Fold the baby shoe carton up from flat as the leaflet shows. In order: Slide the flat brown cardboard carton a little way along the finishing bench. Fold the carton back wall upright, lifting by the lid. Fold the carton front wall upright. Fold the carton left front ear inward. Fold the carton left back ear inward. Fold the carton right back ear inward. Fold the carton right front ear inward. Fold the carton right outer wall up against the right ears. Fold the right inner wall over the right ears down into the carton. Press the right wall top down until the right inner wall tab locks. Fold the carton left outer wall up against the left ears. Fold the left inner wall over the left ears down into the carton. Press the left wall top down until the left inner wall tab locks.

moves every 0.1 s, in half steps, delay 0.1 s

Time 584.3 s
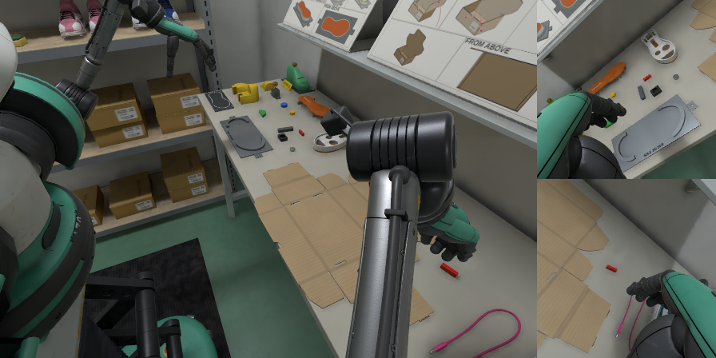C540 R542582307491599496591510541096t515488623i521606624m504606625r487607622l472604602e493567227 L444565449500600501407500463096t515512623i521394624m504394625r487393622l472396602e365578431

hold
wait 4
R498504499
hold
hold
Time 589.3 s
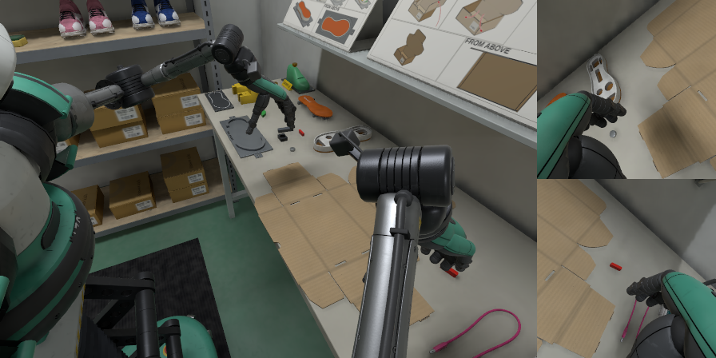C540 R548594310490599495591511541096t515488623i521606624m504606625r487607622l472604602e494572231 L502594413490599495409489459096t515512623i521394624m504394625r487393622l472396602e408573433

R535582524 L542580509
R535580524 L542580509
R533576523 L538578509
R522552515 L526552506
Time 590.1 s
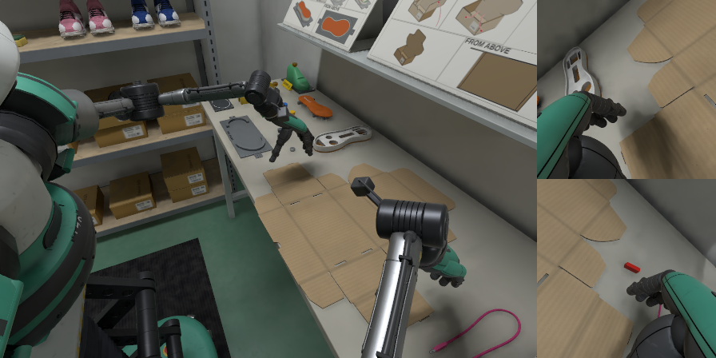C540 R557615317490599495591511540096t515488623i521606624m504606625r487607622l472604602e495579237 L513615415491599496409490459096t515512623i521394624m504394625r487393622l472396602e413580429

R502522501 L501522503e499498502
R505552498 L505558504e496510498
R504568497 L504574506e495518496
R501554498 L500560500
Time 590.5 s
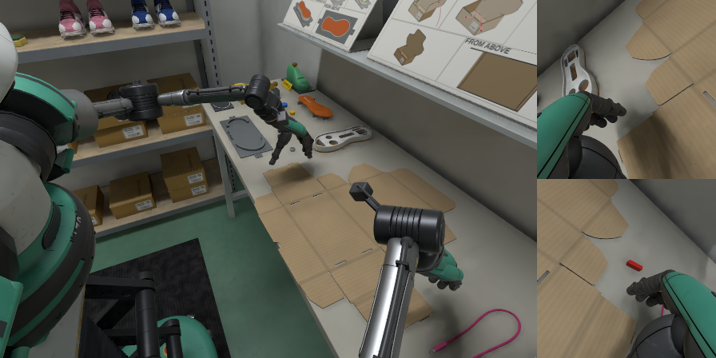C540 R558621316490599495591511540096t515488623i521606624m504606625r487607622l472604602e494581237 L513622416490599496409490459096t515512623i521394624m504394625r487393622l472396602e413581429

R498534499 L498536499
R498524499 L498522499
R498516499 L500514500
hold
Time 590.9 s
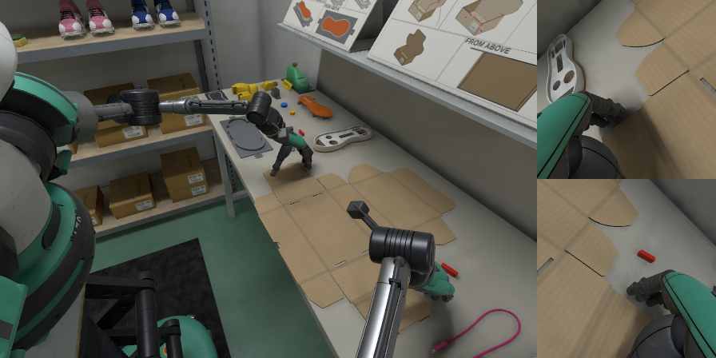C540 R558627316491599496591510540096t515488623i521606624m504606625r487607622l472604602e493583237 L513628416491600496409490459096t515512623i521394624m504394625r487393622l472396602e412583428

hold
hold
R494506499499502502500 L492506498499504502500
R484504497499506502500 L484504497499506502500
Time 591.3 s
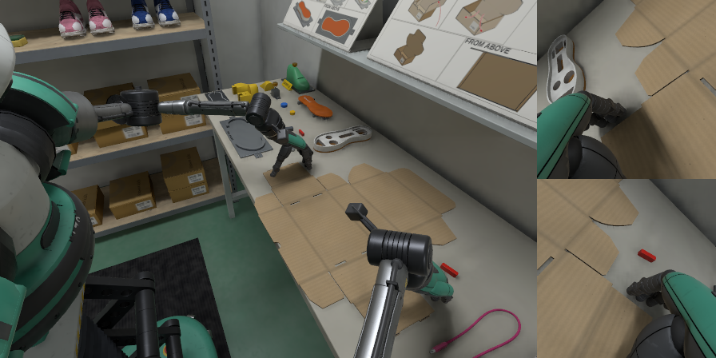C540 R557628316491600496591510540096t515488623i521606624m504607625r487607622l472604602e493583237 L513628416491600497409491460096t515512623i521394624m504393625r487393622l472396602e411583429

R472504493 L474504494499506502500
R464504487m500498501e492492471 L467504490
R452504481m500497501 L457504483
R443504476501500503500 L450504480498500504500m500502501
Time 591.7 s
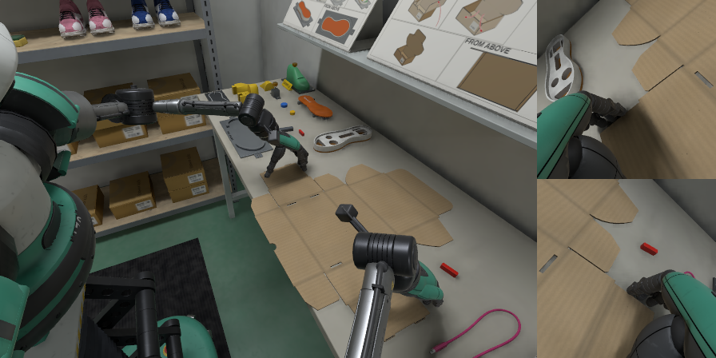C540 R551628314491600496592510538096t515488623i521606624m504608625r487607622l472604602e491583231 L507628414492600497408491462096t515512623i521394624m504392625r487393622l472396602e406583431

R435504473 L442504478m500503501
R432504471m500497501 L440504477
R435504473m500496501 L443504476m500504501
R443504476 L450504480
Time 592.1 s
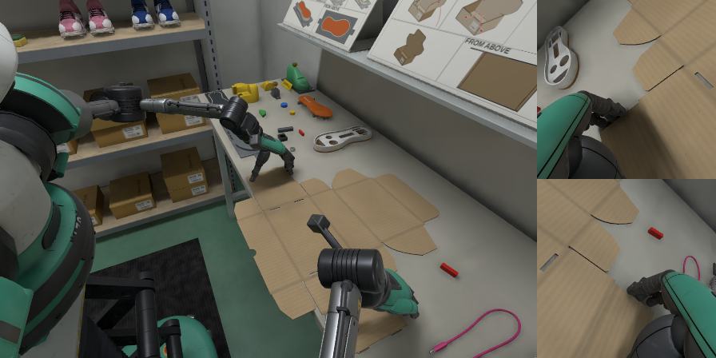C540 R538628309491600497592509538096t515488623i521606624m504607625r487607622l472604602e486582222 L496628410491600497408491462096t515512623i521394624m504392625r487393622l472396602e397581433

R453504482 L459504484
R465504485 L469504490
R479504492m501497500 L481504493
R491502496 L491502496m501503501
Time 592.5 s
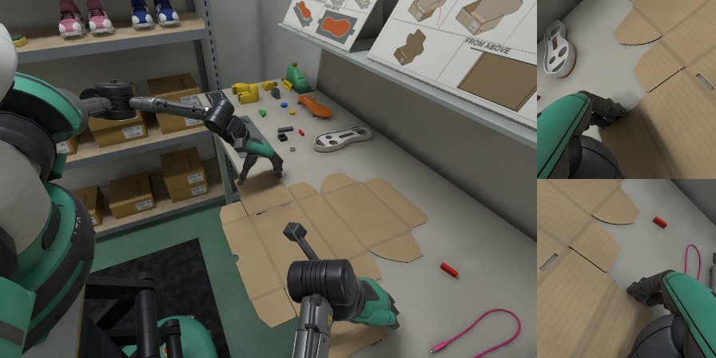C540 R531628306491600496592510538096t515488623i521606624m504605625r487607622l472604602e483580217 L489628407491600497408490463096t515512623i521394624m504393625r487393622l472396602e393580434

R498490499 L498490499
R504474502m500499500 L504474502
R509454504m500501500 L509456504m500501500e512482503
R512448503m499502500 L511450505m499498499
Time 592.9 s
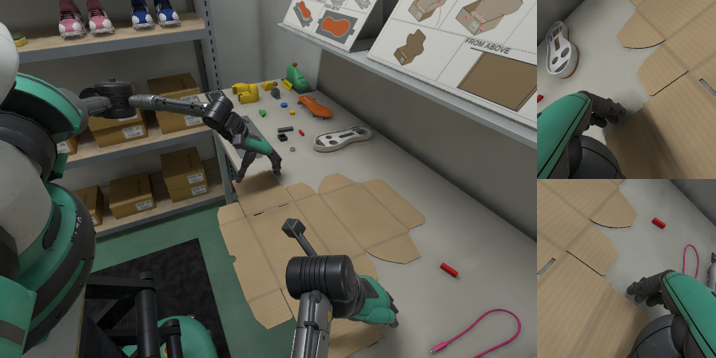C540 R531623306490599496592510538096t515488623i521606624m505604625r487607622l472604602e484579218 L490623407490599496408490463096t515512623i521394624m505396626r487393622l472396602e393578434

R508464502m499502500 L509464504
hold
Rm500501500
hold
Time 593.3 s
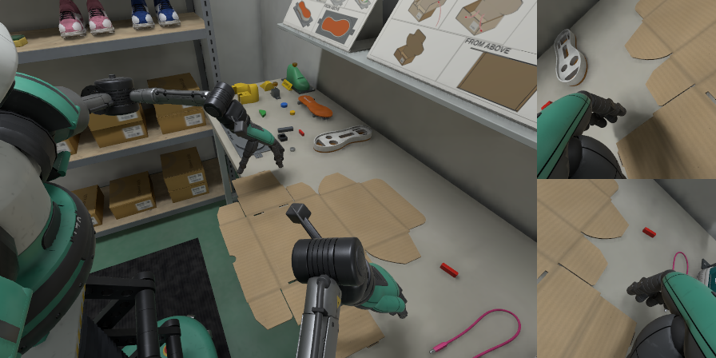C540 R532618306490599496592511538096t515488623i521606624m504606626r487607622l472604602e485578219 L491618408490599496408489463096t515512623i521394624m504394625r487393622l472396602e395577435

hold
Rt505503501i500502499m500501500
Rt533524502i501509496m500509499r500503499
Rt557554489i503526485m500519495r499512496l498504497
Rt553580469i505535476m500533487r497525488l494507495
Rt516589453i505529477m501536480r496528484l491513489
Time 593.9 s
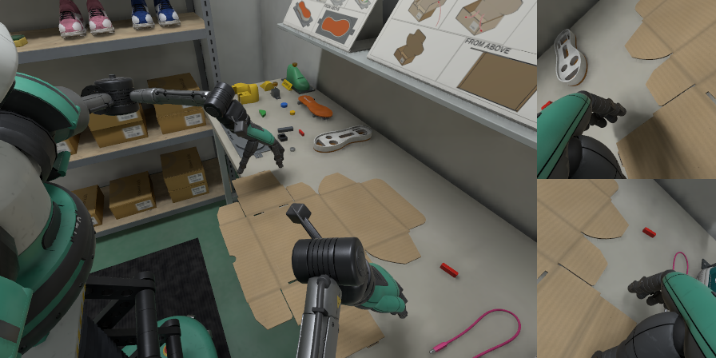C540 R532618306490599496592511538084t561521621i523621617m504620623r487615619l471605602e485578219 L491618408490599496408489463096t515512623i521394624m504394625r487393622l472396602e395577435

Rt487566461i503516484m501526482r497520486l490516486
Rt479536478i501505494m500513489r498510491l494511489
Rm500505495r499506494
Rt492505498i500500499r499506493l499503496
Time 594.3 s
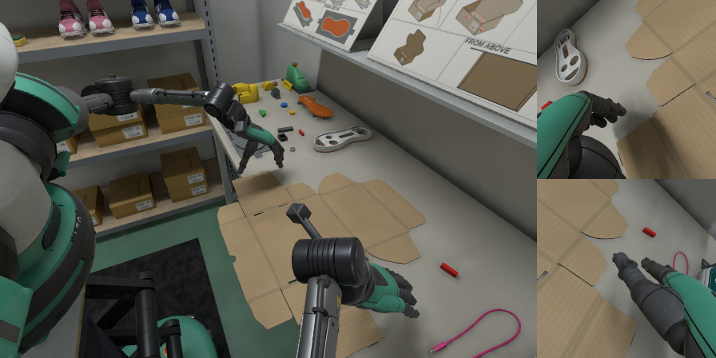C540 R532618306490599496592511538032t561600576i526642599m504652603r483640603l462618591e485578219 L491619408490599496408489463096t515512623i521394624m504394625r487393622l472396602e395577435

R491504509502500496500i500501499l498505494 L504496502493496501500
R477510524504500491500i500501499 L512488503479490501500
R465518536508498488500t499501499r500501499 L519482507469484500500
R460520541509496486500i500502497e501510507 L521482508466482501500
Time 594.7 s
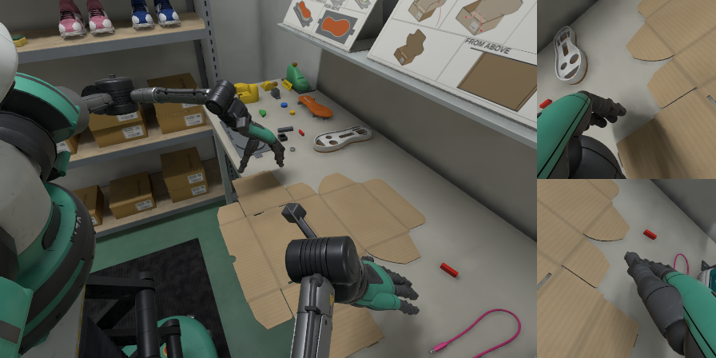C540 R530619310494600498592506538029t556603575i526642600m504654602r483645597l460621587e485580219 L493617408490599487410486460096t515512623i521394624m504394625r487393622l472396602e396577435

R462520542509496486500i500501498l500499500e502512510 L521482508465482503500
R462520542507496486500e505516513 L522482509465482503500
R462520542507496486500i500501499 L522484509465480503500
R462520542509496486500i500501499l499503496 L521488508465480503500
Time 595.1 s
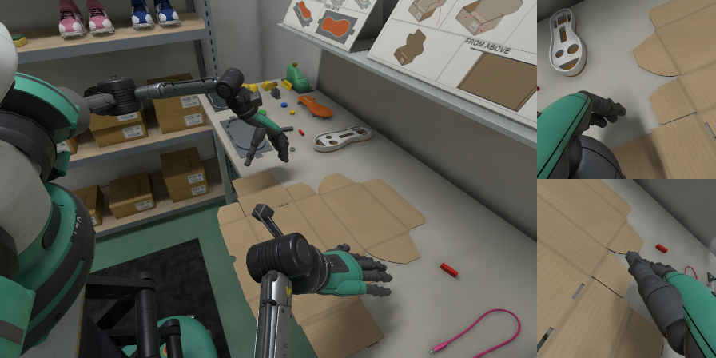C540 R522623318504600503591495541028t555604574i526640601m504654602r483645597l461619590e486583222 L497613409492592462416473453096t515512623i521394624m504394625r487393622l472396602e398578434

R464518542509498486500l499504495 L520488510466482501500
R462520542509498486500i500501498 L520490510466482501500
R463520544509496486500i501502497 L520490510465482503500
R464522542509496486500 L520492510465482503500
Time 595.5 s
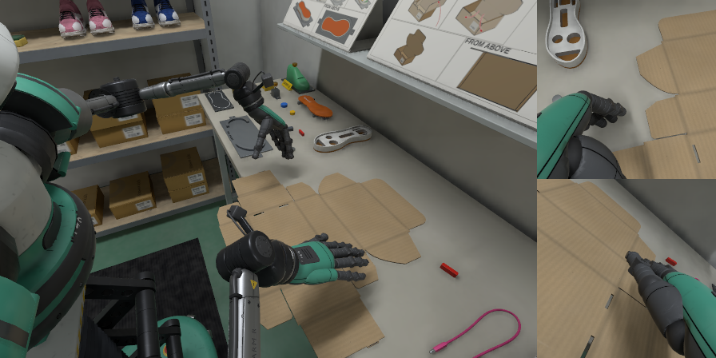C540 R515626327513599510589484542028t555604574i526641600m504654602r483645597l460620589e486589226 L501609410497580440422461451096t515512623i521394624m504394625r487393622l472396602e400579433

R464520542509496486500 L522494511465482503500
R464518542509496486500 L519496511466482501500
R464518542507496486500e500528536 L519496511466482501500
R466520543508498484500e499526538 L519494511466480501500
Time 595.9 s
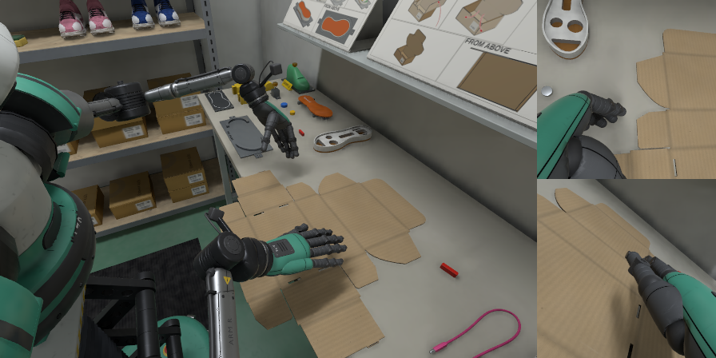C540 R509630336522596516586473543029t555604574i527643597m504654602r483645597l460620588e486596233 L506607411504563422429447453096t515512623i521394624m504394625r487393622l472396602e402581432

R465520545510496485500e497528538 L519496511465480503500
R466520546509496486500 L517498511465482503500
R467518544509496486500 L517500511465482503500
R467516544509498486500 L517500511466482501500
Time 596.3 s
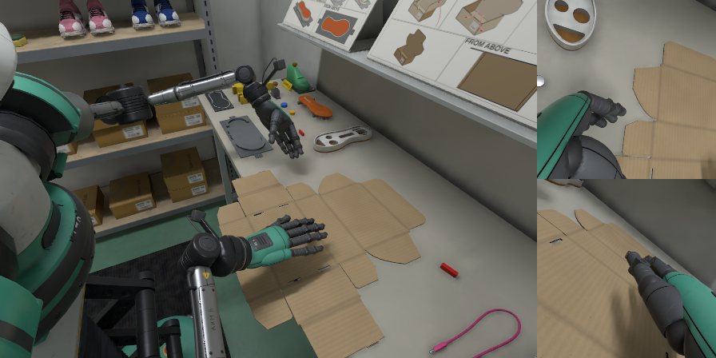C540 R501633346533592523581460543029t555604574i527643597m504654602r483645597l460620588e484602241 L510605413516540410436434460096t515512623i521394624m504394625r487393622l472396602e403584431

R466520543509496486500 L517502511465482503500
R466518546510496485500e492526543 L517504511465482503500
R467518544508496484500e491522545 L517506511465480503500e500512496
R468518547507498486500e489522546 L516510508466480501500
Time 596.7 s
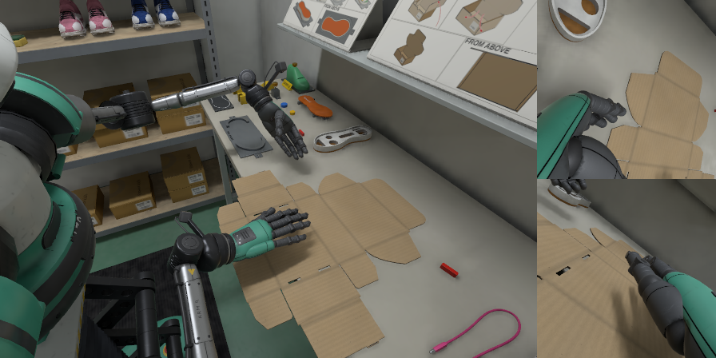C540 R496636354541587528576451542029t555604574i527643597m504654602r483645597l460620588e482608249 L514605415526520405442425468096t515512623i521394624m504394625r487393622l472396602e404587430

R477524538510498485500e485520535 L516512508466482501500
R493532523511498481500e488518516 L515516505463482502500
R508538511513498478500e489514504 L515516505463482502500
R514536507513500478500e489512504 L516518503465482503500
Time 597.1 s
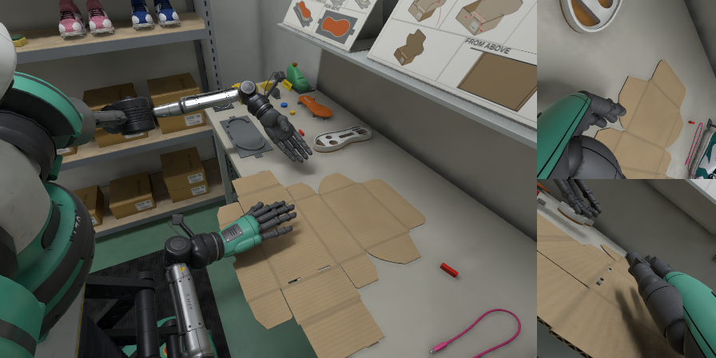C540 R493641361550579534569439539029t555604574i527643597m504654602r483645597l460620588e480612254 L517606416538497408446418480096t515512623i521394624m504394625r487393622l472396602e404592427

R514530507513500478500e490508506 L515520505465482503500
R513526506513500478500 L513524504465482503500
R511518505511498481500 L513524504466482501500
L515524501466482501500
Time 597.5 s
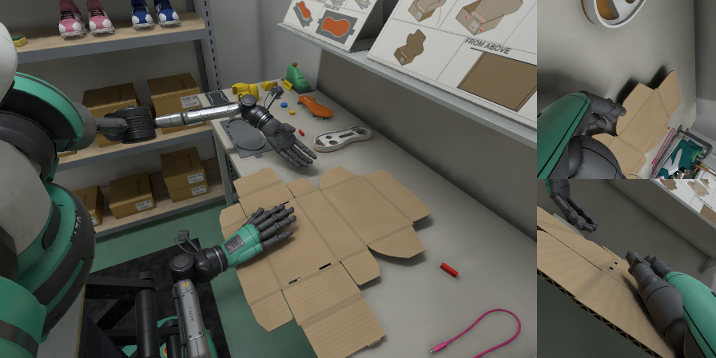C540 R496646363562567541558426533029t555604574i527643597m504654602r483645597l460620588e478614255 L521609418549476416449414494096t515512623i521394624m504394625r487393622l472396602e404597424

R504504502 L511520501472484502500
L504512500
hold
R500502500 L500502500500500500500
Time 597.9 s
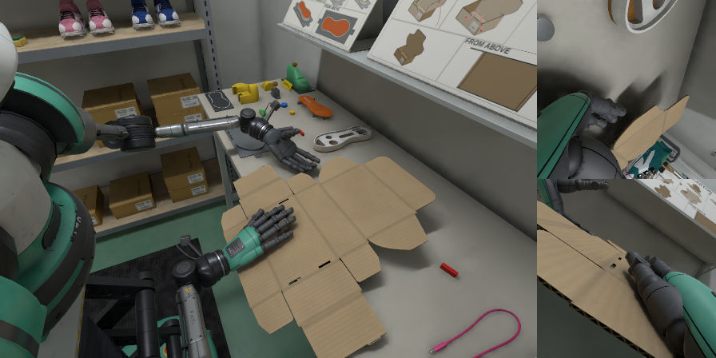C540 R497646363563565542557424532029t555604574i527643597m504654602r483645597l460620588e477614255 L523612418556464426449414503096t515512623i521394624m504394625r487393622l472396602e404600422

hold
L504502493500502500500
Rt500500501 L526502466500514500500
L549502437500526500500
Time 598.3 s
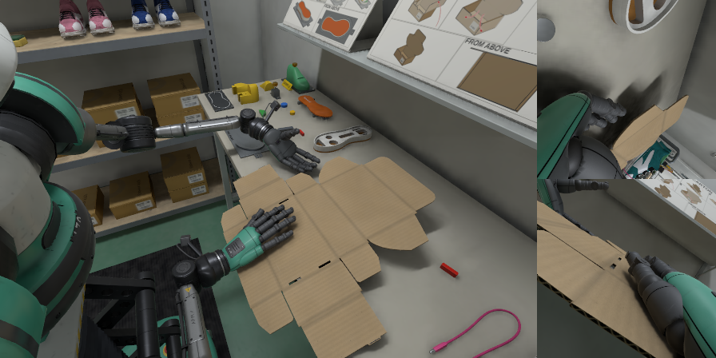C540 R497646363563565542557424532029t555604574i527643597m504654602r483645597l460620588e478614255 L523612417555464425449414504096t515512623i521394624m504394625r487393622l472396602e406601421

L563500417500532500500
Rt501500500 L559502415502530501500
L545500431502524501500
Rt499500500 L530498452500518500500
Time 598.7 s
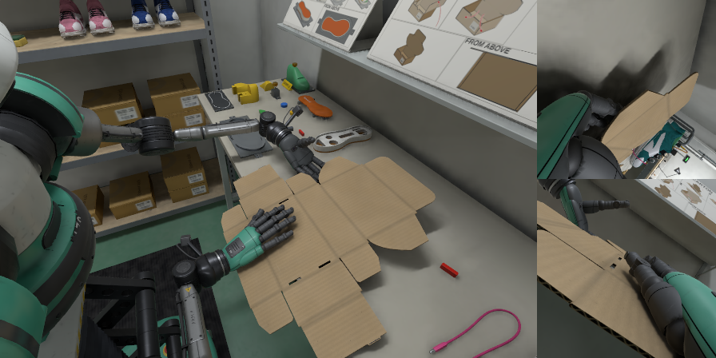C540 R497646363563565542557424532030t556604575i527643597m504654602r483645597l460620588e477614255 L535612399537464414452414515096t515512623i521394624m504394625r487393622l472396602e426598413

Rt501500500 L516490477
R498500499499500502500t499500500 L506482492
R493490496492502512500 L500486500
R486480491486502524500 L499494502
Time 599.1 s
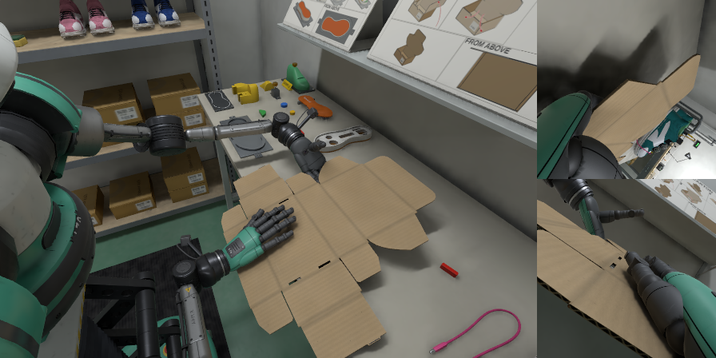C540 R497646363563566541558425533030t556604575i527643597m504654602r483645597l460620588e478614255 L537609396534464413452414518096t515512623i521394624m504394625r487393622l472396602e429596412

R483472489482502533500
R483474489481500535500e516486494
R482478491481500535500e517484502
R484484492482500533500
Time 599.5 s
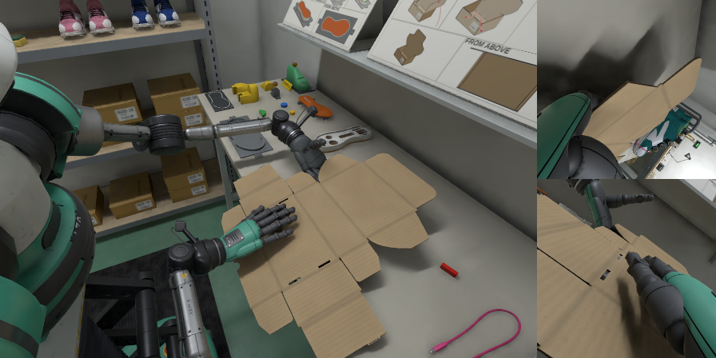C540 R492641360543585530574447541030t555604575i527643597m504654602r483645597l460621588e480611254 L537609396534464413453414517096t515512623i521394624m504394625r487393622l472396602e429596412

R484492492482500533500
R486504493482500533500
R492514494486500524500
R495520497490500515500
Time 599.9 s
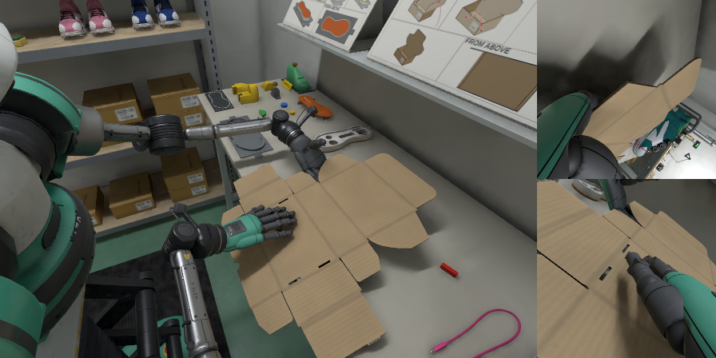C540 R489640359526594521583468546030t555604575i527643597m504655600r483645597l460621588e481610255 L537609396534464413452414517096t515512623i521394624m504394625r487393622l472396602e429596412

R496526498494500508500r500499501l500502497 L500502500
R496526498496500507500m500496505
Rm500495506r500497504 Li500501501
R499518497m500494507l500502497
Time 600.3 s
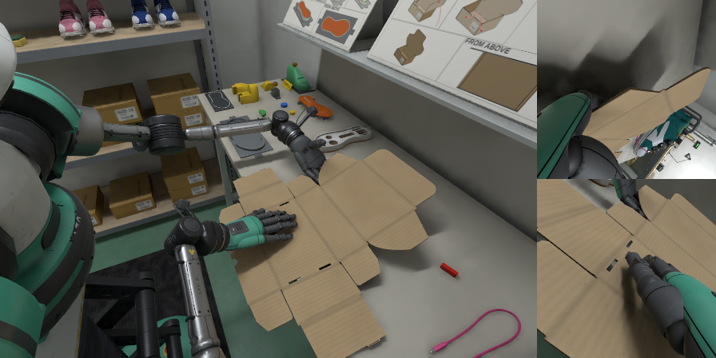C540 R488643359522596519584472547033t555604575i527645595m504658597r482648593l461622587e480611255 L537609396534464413453414517096t515512623i521393624m504393625r487393621l472395602e429596412

Ri499498502m500493508r500496505 Li500502501
Rr500495506l499502497
Ri499498503m500493508
Ri500498503m500493509r500494507l499502496 L496494500502502492500i501501500
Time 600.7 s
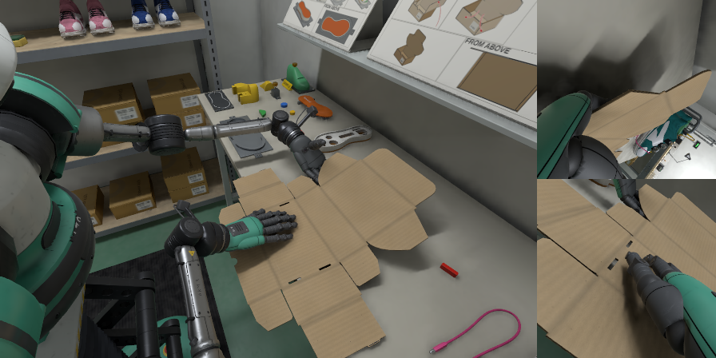C540 R489643359523596519584471547032t555604575i527645595m504657597r482648594l460622587e480611255 L537609396534464413453414517096t515512623i521394624m504393625r487393621l472395602e429596412

Ri500497503m501492509l499502496 L486486497504508478500
Ri500498502m501491510r500493508l499502496 L478480496505512467500
Ri500498503m501491510r500493508l500500499 L473478496505514462500m501502500e491504505
Ri499498503m500490510r500493508l500499500 L471478495503512462500
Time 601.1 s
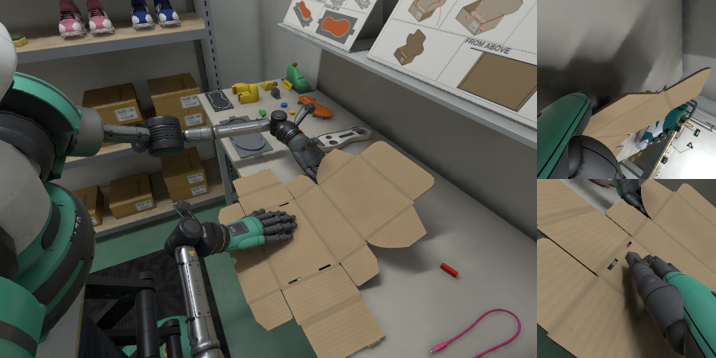C540 R489643359523596519584471547031t555604575i527644596m504656599r482647595l460622587e480611255 L533605396521462410438424518096t515512623i521394624m504392625r487392621l472395602e428597412

Ri499497503m500490511r500492508 L470480494505512462500i500502501m501503501
Ri499496504l500502498 L468482493505514462500r500502501
Ri499498502m500490510 L469484491507514463500
Ri500499500m500491509r500494506l500503496 L468486489511514468500i500501500
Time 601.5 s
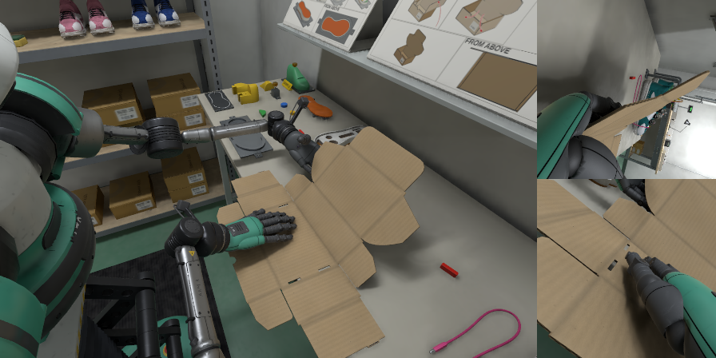C540 R489643359523596519583471547029t555604575i527642599m504653602r482644598l460622586e481611255 L525601394500463407421443522096t515512623i521395624m504393625r487393622l472395602e426599412

Ri499500500l500502497 L467484486518514469500
Ri500500499r500494506 L465482485523514471500m500503501
Ri500501499 L465484485523514471500m500503500r501502500
Ri499500500 L465486485524514474500
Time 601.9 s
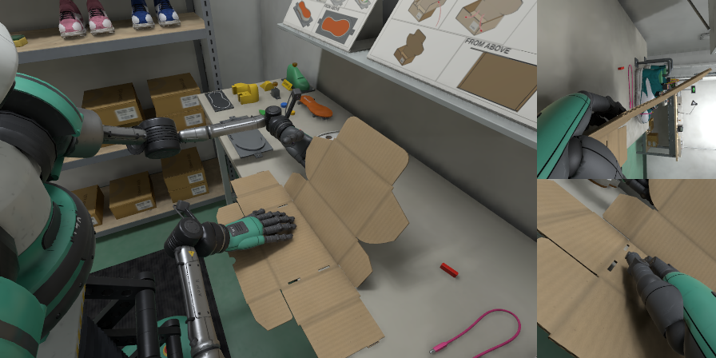C540 R488643359523596519583471547029t555604575i527642598m504653602r482644598l461621587e480611255 L518598391487478403413455522096t515512623i521395624m504394626r487393622l472395602e423599414

Ri500501499 L465490485524514474500
L462494486525514472500i500499500r500501500
L461496485523514471500e476494517
L461498485523514471500m499502501e476494517
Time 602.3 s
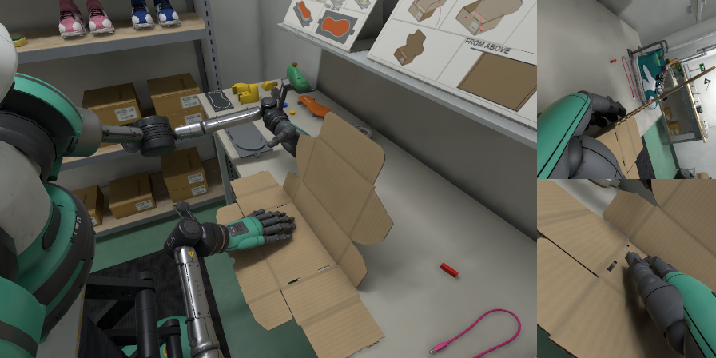C540 R488643358523595519583471547029t555604575i526643597m505653602r483644598l461621587e480611255 L510597388476498403408469524096t515512623i521394624m505394625r488394622l472395602e419599417

Rm500492508 L462500486524514474500r499500500e477496515
L459506484524514474500e472502515
L455506483523514471500
Rr499495506 L451514483523514471500
